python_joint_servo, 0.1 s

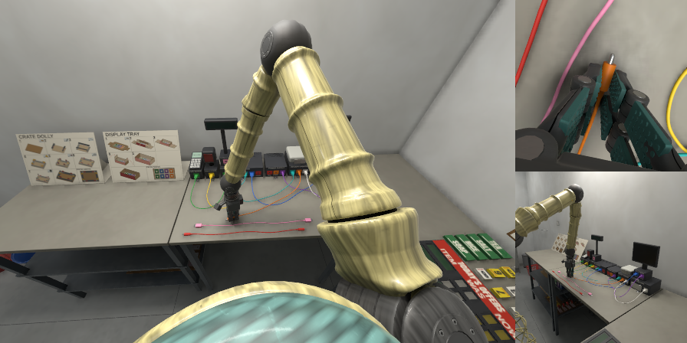R joints 122 11 15 116 -67 -17 -19, 623 -157 19, 1 5 -100, 99 -12 0, 11. Torso joints 727. Base. Head -27 42. Camera 124 -39 763, 66 -34 -67, -46 -89 0
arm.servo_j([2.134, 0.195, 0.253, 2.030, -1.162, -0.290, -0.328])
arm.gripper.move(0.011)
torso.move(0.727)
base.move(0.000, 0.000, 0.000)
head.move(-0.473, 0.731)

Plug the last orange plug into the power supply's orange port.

arm.servo_j([2.151, 0.210, 0.263, 2.041, -1.160, -0.308, -0.325])
arm.gripper.move(0.000)
torso.move(0.726)
